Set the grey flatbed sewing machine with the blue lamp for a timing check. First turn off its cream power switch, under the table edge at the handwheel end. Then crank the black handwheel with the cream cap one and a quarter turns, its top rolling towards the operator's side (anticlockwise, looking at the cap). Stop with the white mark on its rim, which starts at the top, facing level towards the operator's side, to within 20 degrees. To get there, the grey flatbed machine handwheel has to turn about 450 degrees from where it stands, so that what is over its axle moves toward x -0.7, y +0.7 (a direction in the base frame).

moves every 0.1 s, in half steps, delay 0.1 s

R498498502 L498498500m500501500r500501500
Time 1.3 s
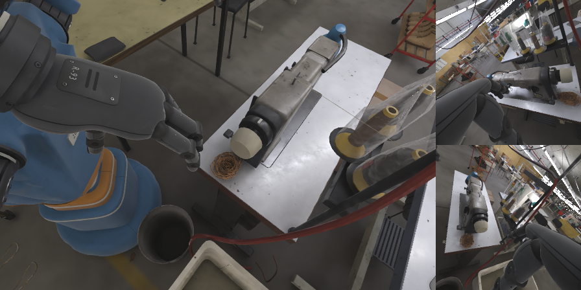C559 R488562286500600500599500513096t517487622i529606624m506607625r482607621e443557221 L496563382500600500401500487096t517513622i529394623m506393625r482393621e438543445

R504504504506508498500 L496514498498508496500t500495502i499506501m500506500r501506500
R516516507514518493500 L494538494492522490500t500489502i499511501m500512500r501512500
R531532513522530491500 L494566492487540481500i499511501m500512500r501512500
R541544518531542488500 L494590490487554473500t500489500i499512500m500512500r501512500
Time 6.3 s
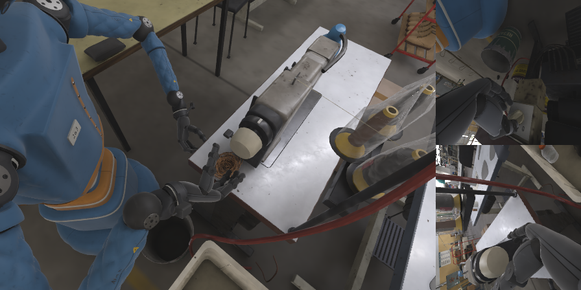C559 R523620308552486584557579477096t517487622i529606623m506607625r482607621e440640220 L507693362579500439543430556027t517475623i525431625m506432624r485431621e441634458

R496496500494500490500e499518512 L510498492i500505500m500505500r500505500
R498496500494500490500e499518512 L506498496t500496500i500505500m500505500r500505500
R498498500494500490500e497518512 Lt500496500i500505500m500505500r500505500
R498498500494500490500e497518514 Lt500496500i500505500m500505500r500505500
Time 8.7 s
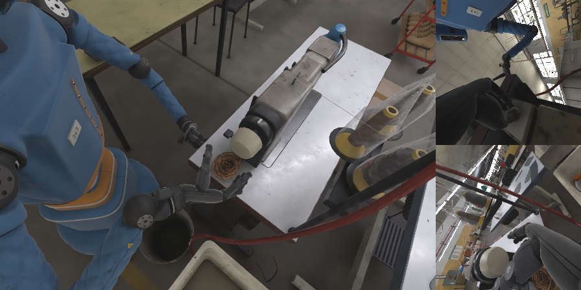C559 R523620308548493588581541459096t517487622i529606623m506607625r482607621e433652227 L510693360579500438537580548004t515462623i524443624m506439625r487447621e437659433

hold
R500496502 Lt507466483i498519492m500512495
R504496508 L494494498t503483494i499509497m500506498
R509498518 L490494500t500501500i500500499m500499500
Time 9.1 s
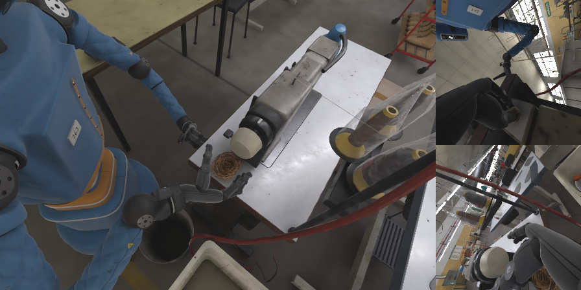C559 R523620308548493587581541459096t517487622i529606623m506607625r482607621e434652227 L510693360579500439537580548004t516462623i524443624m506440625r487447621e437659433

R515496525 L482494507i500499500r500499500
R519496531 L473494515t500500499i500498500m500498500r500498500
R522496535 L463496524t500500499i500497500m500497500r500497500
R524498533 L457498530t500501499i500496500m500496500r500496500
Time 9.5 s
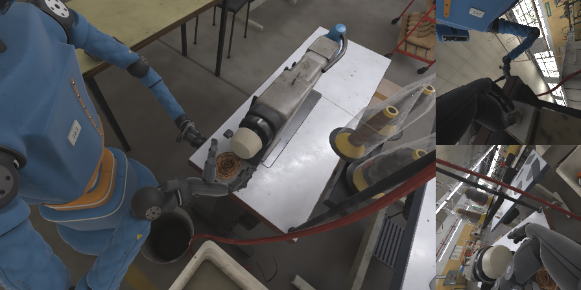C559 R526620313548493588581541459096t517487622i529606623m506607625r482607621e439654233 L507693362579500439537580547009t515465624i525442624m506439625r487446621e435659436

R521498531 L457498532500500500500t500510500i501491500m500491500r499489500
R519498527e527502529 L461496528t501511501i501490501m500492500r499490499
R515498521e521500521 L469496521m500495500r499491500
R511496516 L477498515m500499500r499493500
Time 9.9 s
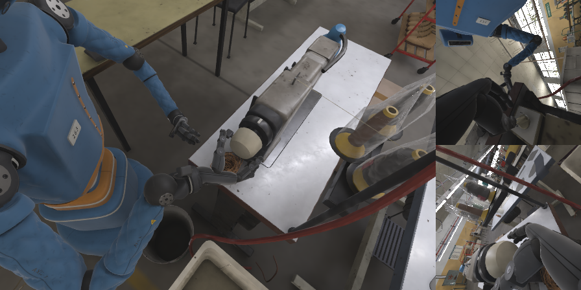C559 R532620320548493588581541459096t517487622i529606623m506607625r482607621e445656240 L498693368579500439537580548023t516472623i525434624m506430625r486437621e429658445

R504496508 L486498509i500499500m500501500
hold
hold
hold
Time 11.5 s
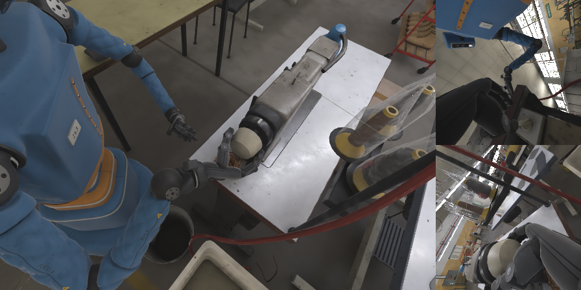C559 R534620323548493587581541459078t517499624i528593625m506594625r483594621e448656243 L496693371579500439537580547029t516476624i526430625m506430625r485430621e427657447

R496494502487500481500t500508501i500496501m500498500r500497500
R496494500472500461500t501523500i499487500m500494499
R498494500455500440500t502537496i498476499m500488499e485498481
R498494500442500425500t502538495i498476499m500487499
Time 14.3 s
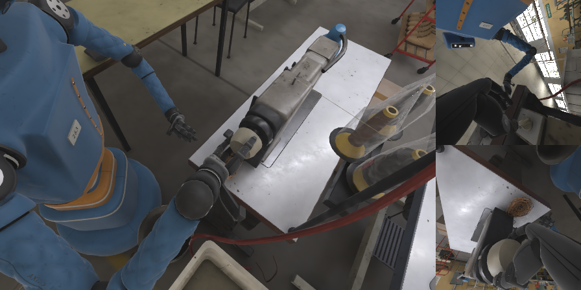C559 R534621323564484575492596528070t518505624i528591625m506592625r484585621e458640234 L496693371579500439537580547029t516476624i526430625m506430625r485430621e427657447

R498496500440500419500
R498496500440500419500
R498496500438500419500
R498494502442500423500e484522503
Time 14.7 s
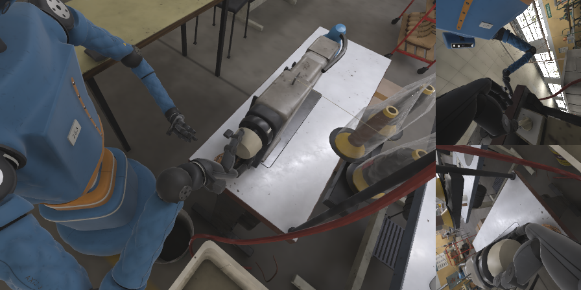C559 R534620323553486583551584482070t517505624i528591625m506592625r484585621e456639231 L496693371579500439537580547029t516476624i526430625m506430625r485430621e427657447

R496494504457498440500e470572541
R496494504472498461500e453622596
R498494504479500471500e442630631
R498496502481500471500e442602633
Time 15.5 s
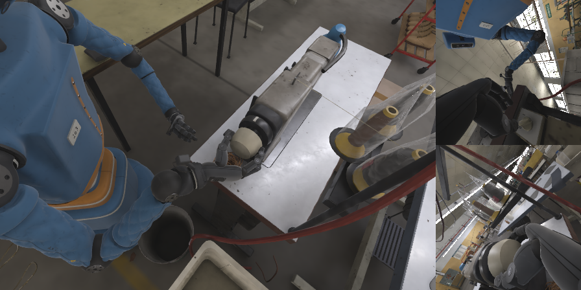C559 R534620323547499588587514453070t516506624i528591625m506592625r484585621e438670263 L496693371579500439537580547029t516476624i526430625m506430625r485430621e427657447

R498496500440498421500e483500481
R498494500440498421500e503484446
R498494500442498425500e522466417
R498494500449498432500
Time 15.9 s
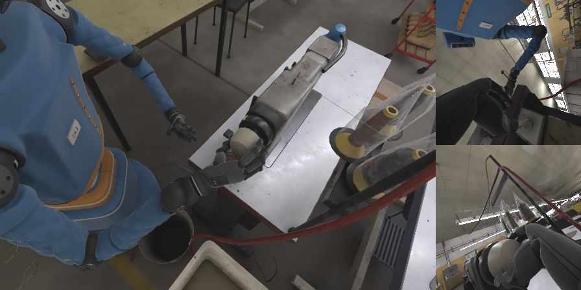C559 R534620323549510586575445463070t516505624i528591625m506592625r484585621e434671261 L496693371579500439537580547029t516476624i526430625m506430625r485430621e427657447

R498494500459500448500
R498494500472498463500
R498494500485498483500 L498498500
hold
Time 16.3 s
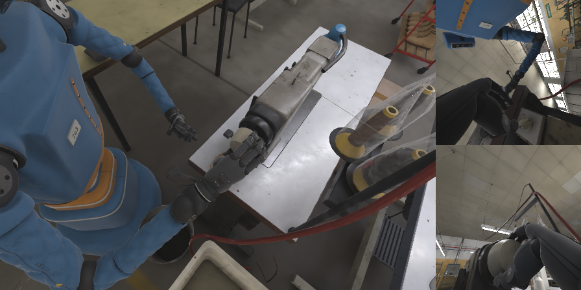C559 R534621323555515582545412486070t516505624i528591625m506592625r484585621e440661244 L496693371579500439537580547029t516476624i526430625m506430625r485430621e427657447

hold
R498494498t504535495i498477499m500487499
Rt502516500i499490501m500494500
R496494496t500499500i500501500m500501500
R494494494r500501500
R485496483t500499500i500502500m500502500r500502500
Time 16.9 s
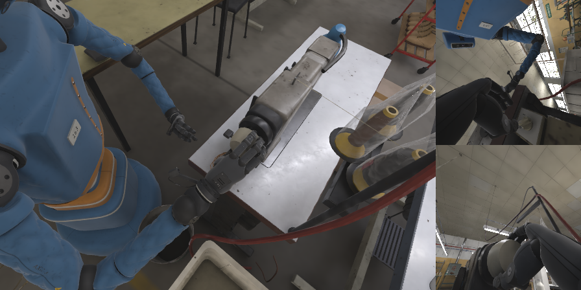C559 R534620323555515582544411487072t517503624i528591625m506592625r484585621e440660243 L496693371579500439537580547029t516476624i526430625m506430625r485430621e427657447

R475498469i500503500m500503500r500503500
R466498458t500498500i500504500m500504500r500505500
R460498452t500491500i501508500m500509500r499514500
R458498450t500486498i501509500m500512500r498517500
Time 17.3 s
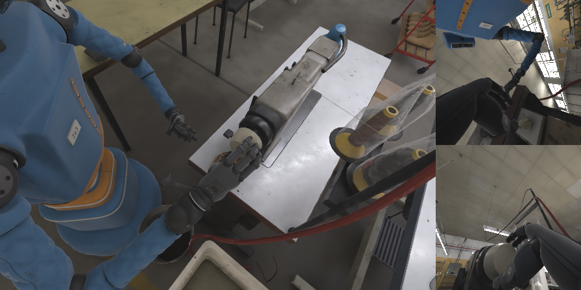C559 R529620316555516582544411488077t516501624i528594625m506595625r484588621e435659237 L496693371579500439537580547029t516476624i526430625m506430625r485430621e427657447

R460498454r499512500
R468498463i501505499r499508499
R479498473
R487498487r500502500
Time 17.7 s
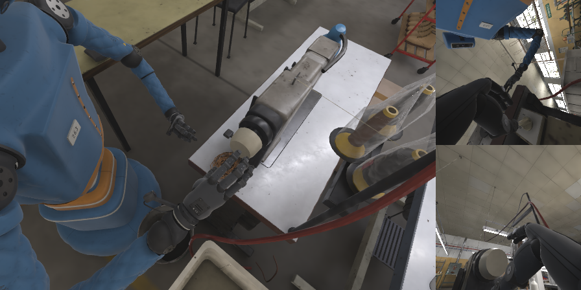C559 R521620306555516582544411488096t516488622i529604624m506607625r482605621e425654227 L496693371579500439537580547029t516476624i526430625m506430625r485430621e427657447

hold
hold
hold
hold
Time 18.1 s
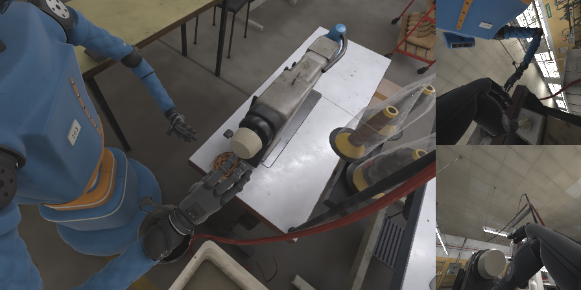C559 R520620304555516582544411488096t516487622i529605624m506607625r482607621e423653225 L496693371579500439537580547029t516476624i526430625m506430625r485430621e427657447

R498496500
hold
hold
hold
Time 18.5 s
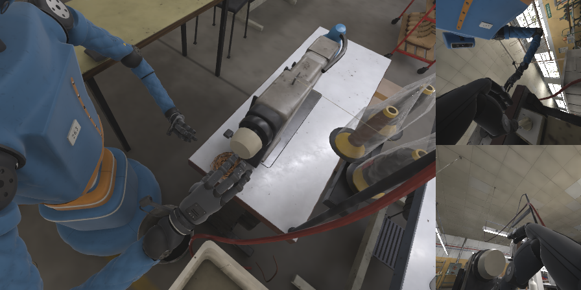C559 R520620304555516582544411488096t516487622i529605624m506607625r482607621e423653225 L496693371579500439537580547029t516476624i526430625m506430625r485430621e427657447

hold
hold
hold
hold
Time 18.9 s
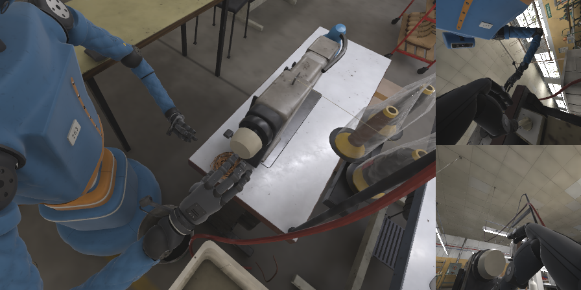C559 R520620304555516582544411488096t516487622i529605624m506607625r482607621e423653225 L496693371579500439537580547029t516476624i526430625m506430625r485430621e427657447

done
